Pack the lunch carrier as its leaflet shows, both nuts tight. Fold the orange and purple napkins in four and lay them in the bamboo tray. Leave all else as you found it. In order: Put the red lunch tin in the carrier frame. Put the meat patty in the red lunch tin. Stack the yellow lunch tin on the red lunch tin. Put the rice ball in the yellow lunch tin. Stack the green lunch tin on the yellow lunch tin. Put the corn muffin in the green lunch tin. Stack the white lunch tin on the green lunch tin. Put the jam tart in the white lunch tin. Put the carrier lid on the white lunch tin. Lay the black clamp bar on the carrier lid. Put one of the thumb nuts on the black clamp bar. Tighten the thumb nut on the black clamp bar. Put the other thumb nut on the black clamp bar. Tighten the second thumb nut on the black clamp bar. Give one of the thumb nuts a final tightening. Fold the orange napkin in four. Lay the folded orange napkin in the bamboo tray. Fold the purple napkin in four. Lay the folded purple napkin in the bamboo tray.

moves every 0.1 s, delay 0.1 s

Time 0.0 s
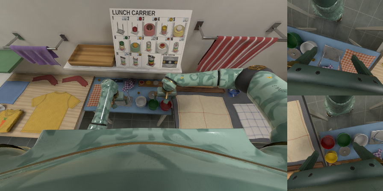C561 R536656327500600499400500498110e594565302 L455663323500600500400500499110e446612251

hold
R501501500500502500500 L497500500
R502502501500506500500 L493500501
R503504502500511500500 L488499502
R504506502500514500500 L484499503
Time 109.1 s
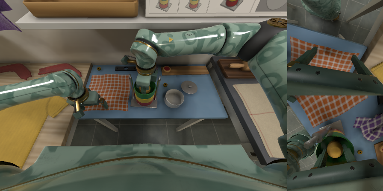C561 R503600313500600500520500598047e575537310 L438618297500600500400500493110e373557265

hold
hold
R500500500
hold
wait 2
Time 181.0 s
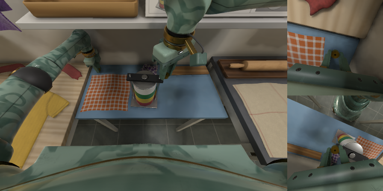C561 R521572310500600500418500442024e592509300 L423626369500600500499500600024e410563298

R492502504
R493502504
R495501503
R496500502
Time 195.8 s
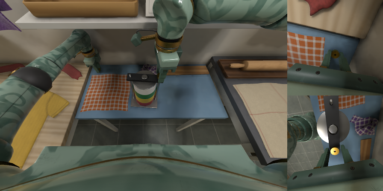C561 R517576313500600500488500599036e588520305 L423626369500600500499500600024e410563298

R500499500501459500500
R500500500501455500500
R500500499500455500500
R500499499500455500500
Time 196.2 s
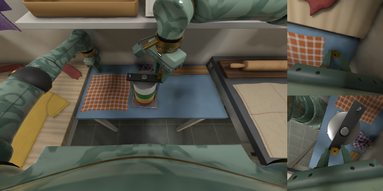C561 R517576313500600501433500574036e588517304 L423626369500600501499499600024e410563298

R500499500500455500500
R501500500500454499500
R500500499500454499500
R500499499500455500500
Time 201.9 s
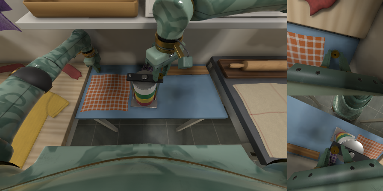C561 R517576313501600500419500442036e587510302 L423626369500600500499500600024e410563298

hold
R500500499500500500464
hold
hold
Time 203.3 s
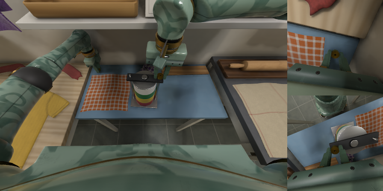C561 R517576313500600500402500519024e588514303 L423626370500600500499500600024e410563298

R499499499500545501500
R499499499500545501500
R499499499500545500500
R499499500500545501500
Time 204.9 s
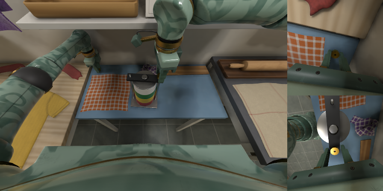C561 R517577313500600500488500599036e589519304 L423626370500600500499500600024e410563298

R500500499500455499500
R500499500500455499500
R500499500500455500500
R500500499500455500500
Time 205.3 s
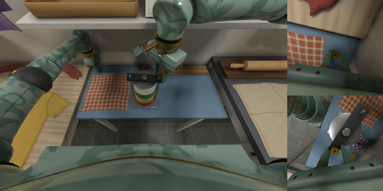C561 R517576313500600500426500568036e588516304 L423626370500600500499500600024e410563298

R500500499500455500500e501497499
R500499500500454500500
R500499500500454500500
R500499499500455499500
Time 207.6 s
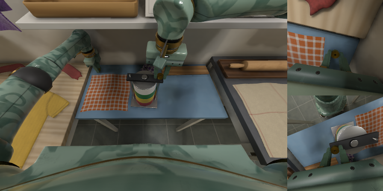C561 R517576313500600500402500519024e588513303 L423626369500600500499500600024e410563298

R499499499500546501500
R499499499500545501500e503511502
R499499499500545501500
R499499500500545501500
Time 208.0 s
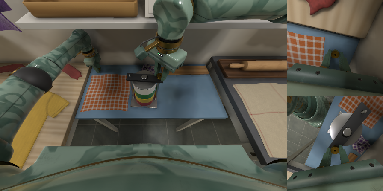C561 R517576313501600500437501578024e588517304 L423626369500600500499500600024e410563298

R499499500501542501500
R498499500501526500500
R498499500500509500500
hold
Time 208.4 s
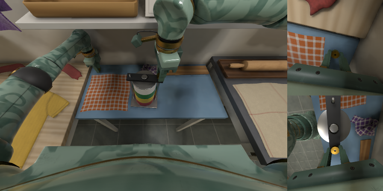C561 R517576313501600500487500599024e588519304 L423626369500600500499500600024e410563298

hold
R499500500500499501512
hold
hold
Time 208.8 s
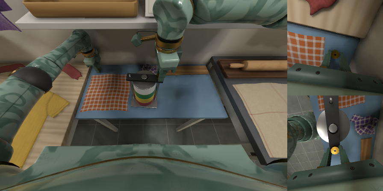C561 R517576313500600500491500600035e589520304 L423626369500600500499500600024e410563298

hold
R500499500500490500500
R500499500501471500500
R500500499501458500500
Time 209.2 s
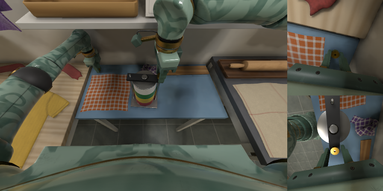C561 R517576313500600500484500599036e589519304 L423626369500600500499500600024e410563298

R500500499500455499500
R500499500500455499500
R500499499500455500500
R500499499500455500500
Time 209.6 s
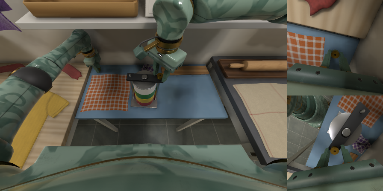C561 R517576313500600500426500568036e588516304 L423626369500600500499500600024e410563298

R500499500500455500500
R500500500500455499500
R500500499500454499500
R500500499500454500500
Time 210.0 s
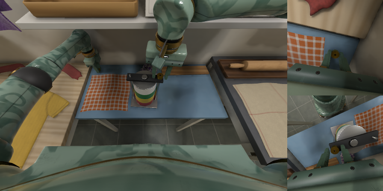C561 R517576313500600500400500505036e588513303 L423626369500600500499500600024e410563298

R500499500500455500500
R500499499500466500500
R500499499500484500500
hold
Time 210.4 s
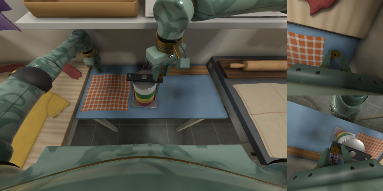C561 R517576313500600500417500445036e588510302 L423626369500600500499500600024e410563298

R500500500
R500500500500500500500
hold
hold
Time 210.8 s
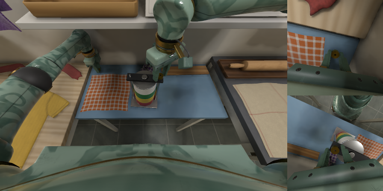C561 R517576313500600500419500442036e588510302 L423626369500600500499500600024e410563298

R500499499500500500464
hold
hold
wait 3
R500500500500520500500
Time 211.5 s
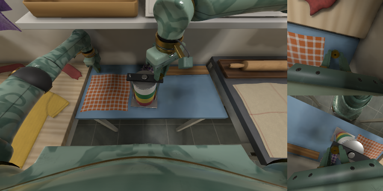C561 R517576313500600500419500442024e588510302 L423626369500600500499500600024e410563298

R500500500500539500500
R500500499500545500500
R500500499500545500500e502508502
R500500499500545500500
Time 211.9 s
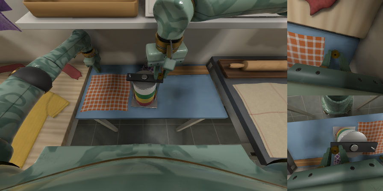C561 R517576313500600500400500493024e588512303 L423626369500600500499500600024e410563298

R499500499500545500500
R499499499500545501500
R499499499500545501500
R499499499500546501500
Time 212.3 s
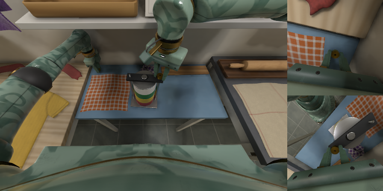C561 R517576313501600500419500559024e588515303 L423626369500600500499500600024e410563298

R499499500500546501500
R499499500500545501500
R499499500500542501500e501511502
R499499500500526501500
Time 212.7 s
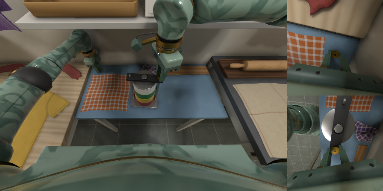C561 R517576313501600500468500595024e589518304 L423626369500600501499499600024e410563298

hold
R498499500501501500500
hold
hold
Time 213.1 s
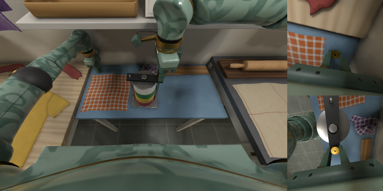C561 R517576313501600500491500600024e588520305 L423626370500600500499500600024e410563298

R499499500500499501512
hold
R499500500
R499500500501500500500
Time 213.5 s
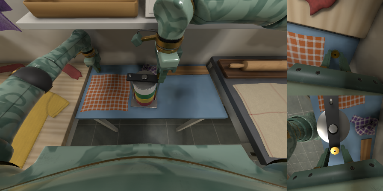C561 R517576313500600500490500600036e589520304 L423626370500600500499500600024e410563298

R500500500501497500500
R500500499500480500500
R500499499500463499500
R500499500500456499500
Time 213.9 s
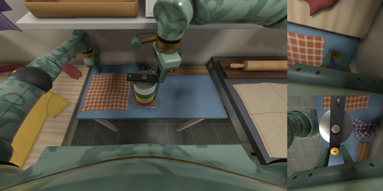C561 R517577313500600500470500595036e589519304 L423626370500600500499500600024e410563298

R500500499500455500500
R500499499500455500500
R500499499500455500500
R500499500500455500500
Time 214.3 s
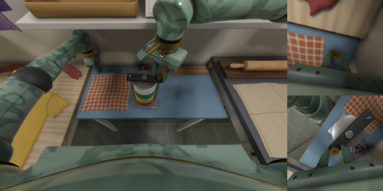C561 R517577313500600500421500561036e588516304 L423626370500600500499500600024e410563298

R501500500500455499500
R500500500500454499500
R500499499500454500500
R500499499500455500500
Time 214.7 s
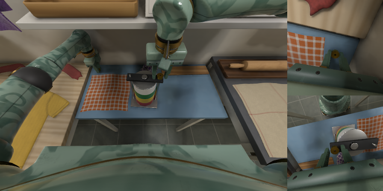C561 R517577313501600500401501487036e588512303 L423626370500600500499500600024e410563298

R500499500500458500500
R500500500500474500500
hold
R500499499
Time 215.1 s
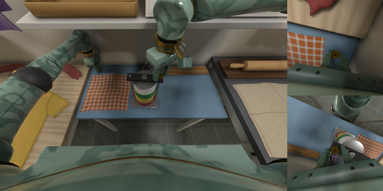C561 R517577313500600500419500442036e588510302 L423626370500600500499500600024e410563298

hold
R500499499500500500464
hold
R500500500
hold
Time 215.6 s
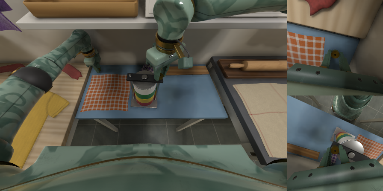C561 R517576313500600500419500442024e588510302 L423626370500600500499500600024e410563298

hold
hold
R500500500500520500500
R500500500500539500500
R500500500500544500500
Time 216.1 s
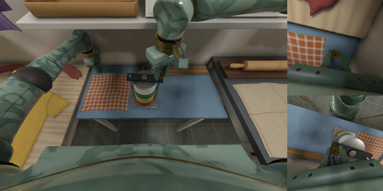C561 R517576313500600500408500460024e588511302 L423626370500600500499500600024e410563298

R500500499500545500500
R500500499500546500500e501511503
R499500499500545500500
R499500499500545501500
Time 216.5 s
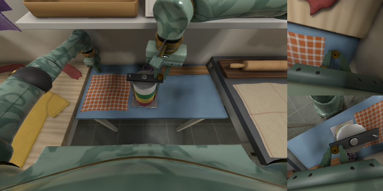C561 R517576313501600500404501528024e588514303 L423626369500600500499500600024e410563298

R499500500500545501500
R499500500500546501500
R499500500500546501500
R499500500500545501500
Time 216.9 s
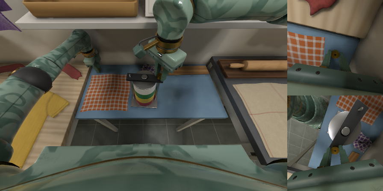C561 R517576313501600500444501583024e588517304 L423626369500600501499499600024e410563298

R499500500501542501500
R499500500501526501500
hold
R499500500500501500500
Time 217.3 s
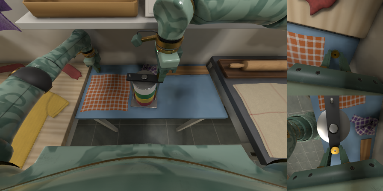C561 R517576313500600500489500599024e589519304 L423626369500600500499500600024e410563298

hold
hold
R499500500500499500512
hold
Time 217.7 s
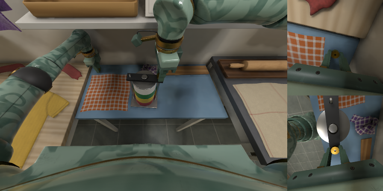C561 R517576313501600500491500600029e589519304 L423626369500600500499499600024e410563298

R499500500500496500500
R500500500500481500500
R500499499500464500500
R500499499500456500500
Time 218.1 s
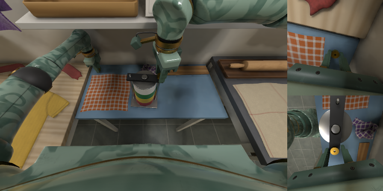C561 R517576313501600500470500596036e588519304 L423626369500600500499500600024e410563298

R500499499500454500500
R500499500500454500500
R500500500500455500500
R500500499500455500500
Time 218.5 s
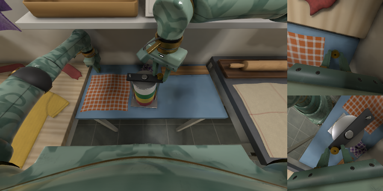C561 R517576313500600500416500554036e588515304 L423626369500600500499500600024e410563298

R500500499500455500500
R500499500501455500500
R500499499500455500500
R500499499500454499500
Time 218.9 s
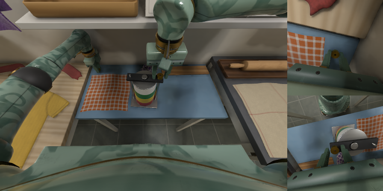C561 R517576313500600500401500488036e588512303 L423626369500600500499500600024e410563298

R500499500500458499500
R500500500500474500500
hold
hold
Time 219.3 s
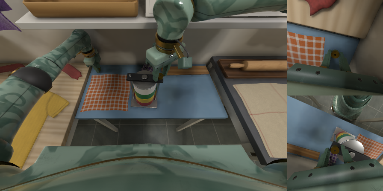C561 R517576313500600500419500442036e588510302 L423626369500600500499500600024e410563298

R500499499
R500499499500500500464
hold
hold
hold
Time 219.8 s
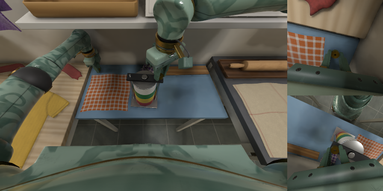C561 R517576313500600500419500442024e588510302 L423626369500600500499500600024e410563298

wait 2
R500500499500520500500
R500500499500539500500
R500500499500545500500
R500500499500545500500
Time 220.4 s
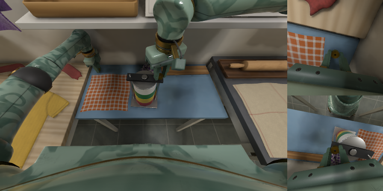C561 R517576313500600500405500468024e588511302 L423626369500600500499500600024e410563298

R500500499500545500500
R499500499500545500500
R499500499500545501500e501509502
R499500499500545501500
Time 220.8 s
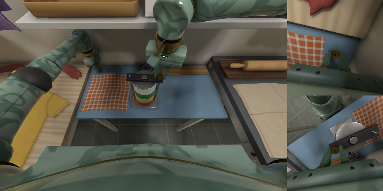C561 R517576313501600500407500536024e588513303 L423626369500600500499500600024e410563298

R499500499500546501500
R499500499500546501500
R499500500500545501500
R499499500500542501500
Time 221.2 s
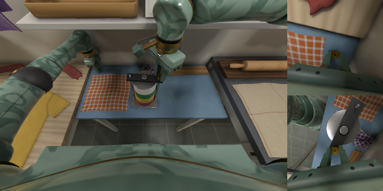C561 R517577313501600500452500588024e588517304 L423626370500600500499500600024e411563298

R498499500500526501500
hold
R498499500501501500500
hold
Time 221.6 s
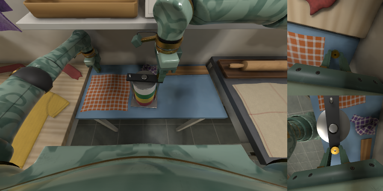C561 R517577313500600500490500600024e588519304 L423626370500600500499500600024e410563298

hold
R499500500500499501512
hold
hold
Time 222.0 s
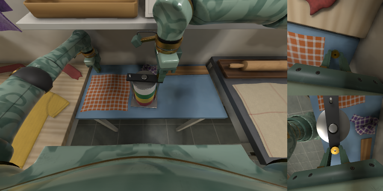C561 R517577313501600500491500600024e589519304 L423626370500600500499500600024e410563298

hold
R500499500501497500500
R500499500501481500500
R500500499500463500500e498498500
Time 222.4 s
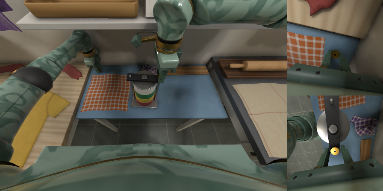C561 R517577313500600500488500599036e589519304 L423626370500600500499500600024e411563298

R500500499500456499500
R500499500500455500500
R500499500500455500500
R500500499500455500500
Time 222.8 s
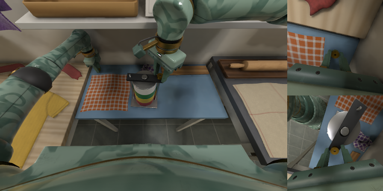C561 R517576313500600500433500574036e589516304 L423626369500600500499500600024e410563298

R500499499500454500500
R500499499500454499500
R500500500500455499500
R500500500500455500500
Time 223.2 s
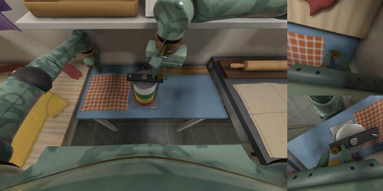C561 R517576313500600500401500513036e588513303 L423626369500600501499499600024e410563298

R500499499500455500500
R500499499500458500500
R500500499500474500500
R500500500
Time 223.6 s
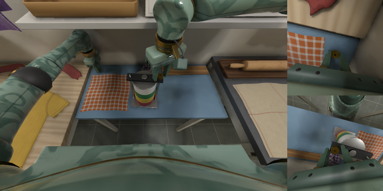C561 R517576313500600500414500448036e588511302 L423626369500600501499499600024e410563298

hold
hold
R500499499501500500464
hold
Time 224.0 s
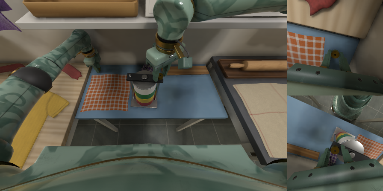C561 R517577313500600500419500442036e588510302 L423626369500600500499500600024e410563298

R500499500500500500500
hold
hold
hold
R500499500500519500500
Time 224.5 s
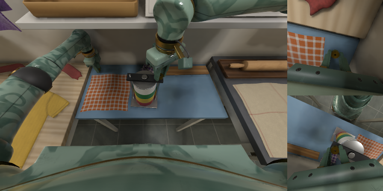C561 R517576313500600500419500442024e588510302 L423626369500600501499499600024e410563298

R500499500500539500500
R500499500500545500500
R500499499500545500500
R500499499500545501500
